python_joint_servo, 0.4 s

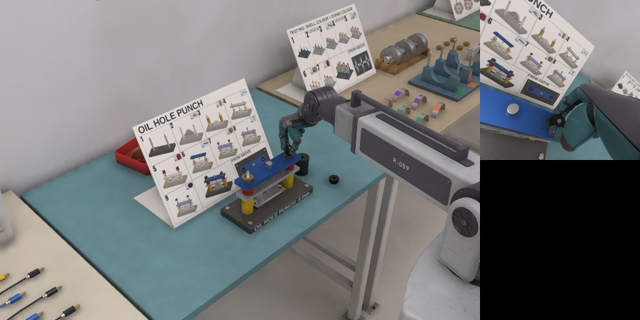R joints 21 86 57 -1 -49 4, 658 -217 977, 0 1 -100, 92 -40 -1, 20, tips 15 29 122, 24 62 123, 7 65 123, -8 28 67, -17 30 58. Torso joints 718. Base. Camera -89 909 1858, 52 -64 -57, -77 -64 0
arm.servo_j([0.362, 1.497, 0.057, -0.026, -0.858, 0.062])
arm.gripper.move(0.020)
arm.move_thumb(0.015, 0.029, 0.122)
arm.move_index(0.024, 0.062, 0.123)
arm.move_middle(0.007, 0.065, 0.123)
arm.move_ring(-0.008, 0.028, 0.067)
arm.move_little(-0.017, 0.030, 0.058)
torso.move(0.718)
base.move(0.000, 0.000, 0.000)

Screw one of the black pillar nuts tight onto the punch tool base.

arm.servo_j([0.233, 1.500, 0.078, -0.522, -1.103, 0.998])
arm.gripper.move(0.005)
arm.move_thumb(0.023, 0.079, 0.086)
arm.move_index(0.019, 0.031, 0.109)
arm.move_middle(0.005, 0.035, 0.105)
arm.move_ring(-0.008, 0.029, 0.064)
arm.move_little(-0.016, 0.031, 0.057)
